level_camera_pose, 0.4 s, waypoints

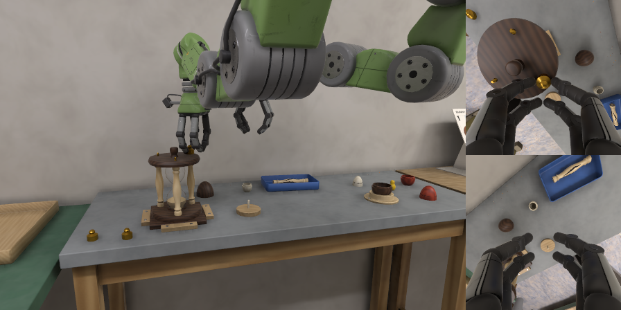R 64 107 948, -1 100 0, 95 0 -31, 32, tips 19 -24 146, 18 24 146, -18 24 146, -18 -23 146. L -105 144 830, 0 100 0, 32 0 95, 23, tips 19 19 147, 18 -20 147, -18 -9 143, -18 8 143. Base. Camera 334, 0 20 98, 100 1 0
R516527487499600500595500469032t500500500i500500500m500500500r500500500 L474536457500600500532500595023t500500500i500500500m500500500r500500500 B500500500

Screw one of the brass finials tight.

Rt500499500m500499500 L473536461500600500453500588029t499503500i500498500m500488503r500512503
